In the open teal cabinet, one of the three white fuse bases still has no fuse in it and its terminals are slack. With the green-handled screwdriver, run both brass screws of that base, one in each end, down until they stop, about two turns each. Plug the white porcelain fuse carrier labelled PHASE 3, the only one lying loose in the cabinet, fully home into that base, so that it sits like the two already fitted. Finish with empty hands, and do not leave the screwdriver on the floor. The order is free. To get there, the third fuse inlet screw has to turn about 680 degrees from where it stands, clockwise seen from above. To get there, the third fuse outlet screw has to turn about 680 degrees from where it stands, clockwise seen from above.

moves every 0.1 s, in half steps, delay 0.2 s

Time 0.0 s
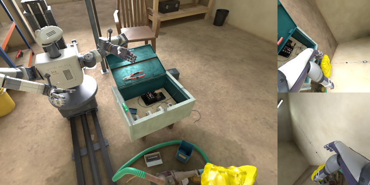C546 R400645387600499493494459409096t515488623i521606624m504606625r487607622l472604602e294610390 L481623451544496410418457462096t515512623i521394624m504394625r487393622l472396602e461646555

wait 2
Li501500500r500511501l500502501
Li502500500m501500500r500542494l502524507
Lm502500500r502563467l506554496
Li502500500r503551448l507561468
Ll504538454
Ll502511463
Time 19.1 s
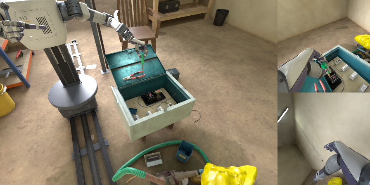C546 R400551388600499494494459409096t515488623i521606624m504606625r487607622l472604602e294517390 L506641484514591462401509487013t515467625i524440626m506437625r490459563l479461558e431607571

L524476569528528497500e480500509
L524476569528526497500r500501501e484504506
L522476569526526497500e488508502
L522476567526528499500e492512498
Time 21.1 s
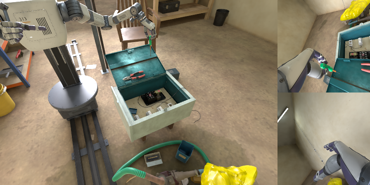C546 R402551382600499493493459409096t515488623i521606624m504606625r487607622l472604602e296517386 L521627522509599511411503546013t515467625i524440626m506437625r490460564l479461558e429612565

B555501500
B560500500
B565500500
B569501500
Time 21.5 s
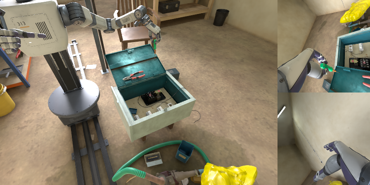C546 R412551361600499493493459409096t515488623i521606624m504606625r487607622l472604602e306517363 L531627500509599511411503546013t515467625i524440626m506437625r490460564l479461558e440612542

B572501500
B572500500
B572500500
B571500500
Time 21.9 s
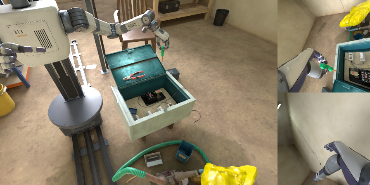C546 R425551333600499493494459409096t515488623i521606624m504606625r487607622l472604602e318517336 L544627473509599511411503546013t515467625i524440626m506437625r490460564l479461558e452612515

B569501500
B566501500
B562500500
B555500500
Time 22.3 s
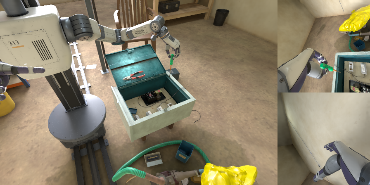C546 R437551307600499494494459409096t515488623i521606624m504606625r487607622l472604602e331517309 L556627447509599511411503546013t515467625i524440626m506437625r490460564l479461558e464612489

B548500500
B542500500
B534501500
B525501500
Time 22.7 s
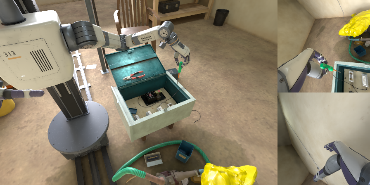C546 R444551290600499494494459409096t515488623i521606624m504606625r487607622l472604602e337517294 L563627429509599511411503546013t515467625i524440626m506437625r490460564l479461558e471612473

B515500500
B507499500
hold
hold
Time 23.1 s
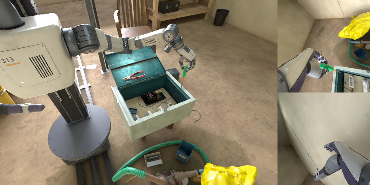C546 R448552281600499494494459409096t515488623i521606624m504606625r487607622l472604602e342517283 L567627420509599511411503546013t515467625i524440626m506437625r490460564l479461558e475612463

hold
hold
hold
hold
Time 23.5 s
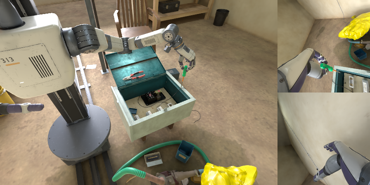C546 R448551281600499493494459409096t515488623i521606624m504606625r487607622l472604602e342517283 L567627421509599511411503546013t515467625i524440626m506437625r490460564l479461558e475612463

hold
hold
R500510500e500510500 L500508500e500510500
R500524500e500524500 L500524500e500524500
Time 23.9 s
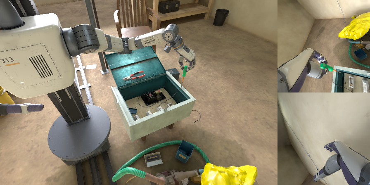C546 R448551281600499493494459409096t515488623i521606624m504606625r487607622l472604602e342517283 L567627421509599511411503546013t515467625i524440626m506437625r490460564l479461558e475612463

R500542500e502540498 L500542500e498538500
R500552500e504548496 L500552500e496546500
R500554500e504550496 L500552500e498548500
R500550500e502548498 L500548500e498548500
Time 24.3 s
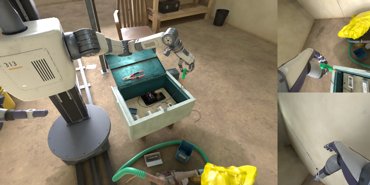C546 R448558281600499493493459409096t515488623i521606624m504606625r487607622l472604602e342522283 L567633421509599511411503546013t515467625i524440626m506437625r490460564l479461558e475616463

R500544500e500544500 L500542500e500544500
R500542500e500542500 L500542500e500544500
R500534500e496538504 L500534500e504540500
R500518500e492524506 L500518500e506528502
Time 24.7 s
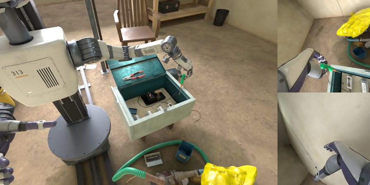C546 R448569281600499493493459409096t515488623i521606624m504606625r487607622l472604602e343534283 L567645421509599511411503546013t515467625i524440626m506437625r490460564l479461558e475629462

hold
hold
hold
hold
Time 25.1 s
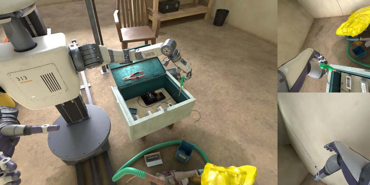C546 R448571281600499494493459409096t515488623i521606624m504606625r487607622l472604602e342537283 L567647421509599511411503546013t515467625i524440626m506437625r490460564l479461558e475632463

L511512534486460506500
L518526569476420509500t501497499i500502499m500503499r500499499
L509552588480402505500t501496499r500499498l500499499
L491570588492402502500m500504499l500499498
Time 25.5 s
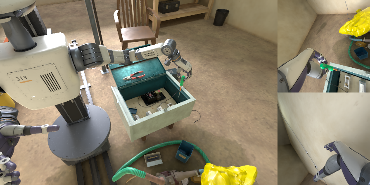C546 R448571281600499493493459409096t515488623i521606624m504606625r487607622l472604602e342537283 L568648425505600506404503529013t515467625i524440626m506437625r490460564l479461558e475633462

L481582587500402500500r500500498
L484582582502404498500t500496499l501500498
L488584560502402500500
L495582536502402500500r500500499e528538447
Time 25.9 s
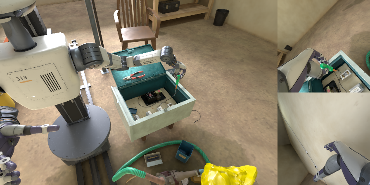C546 R448571281600499493494459409096t515488623i521606624m504606625r487607622l472604602e342537283 L566665445502600501412502453012t516466624i524441625m507438625r490459562l478460556e468645456

L500582516502402500500e546534437
L502582506502404500500e556532428
L502584502502402500500e564526418
L502578500502406502500
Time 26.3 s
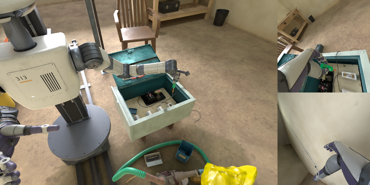C546 R448571281600499493493459409096t515488623i521606624m504606625r487607622l472604602e342537283 L565682450500600501463502407012t516466624i524441625m507438625r490459561l479460555e476652443

L502560500502428502500
L500540500502452500500
L498520500502474500500
hold
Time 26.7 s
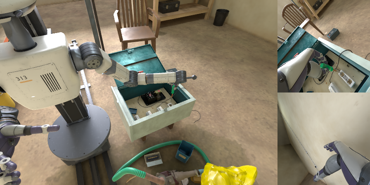C546 R448571281600499493493459409096t515488623i521606624m504606625r487607622l472604602e342537283 L565695450499600502515502401012t516466624i524441625m507438625r490459561l479460555e487655430

hold
hold
L502502494500506504500
L504508490502510506500
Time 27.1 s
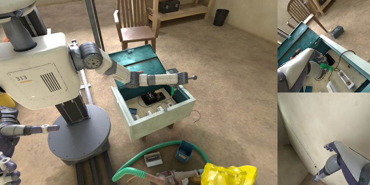C546 R448571281600499493493459409096t515488623i521606624m504606625r487607622l472604602e342537283 L565696450499600502519503402012t516466624i524441625m507438625r490459561l479460555e488655429

L502514492502508504500
L500518496500504502500
L500516498
L500514500
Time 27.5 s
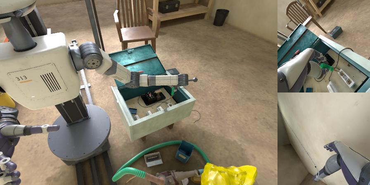C546 R448571281600499493494459409096t515488623i521606624m504606625r487607622l472604602e342537283 L566699449496600503514504401012t516466624i524441625m507438625r490459561l479460555e488655428

hold
hold
hold
L500500498
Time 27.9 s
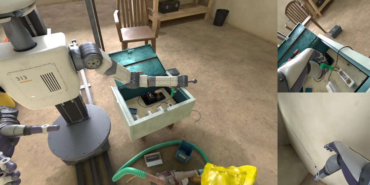C546 R448571281600499493493459409096t515488623i521606624m504606625r487607622l472604602e342537283 L566701449496600503514504401012t516466624i524441625m507438625r490459561l479460555e488655428

L500504498
L500506498
L500506500
L500504500
L500504500
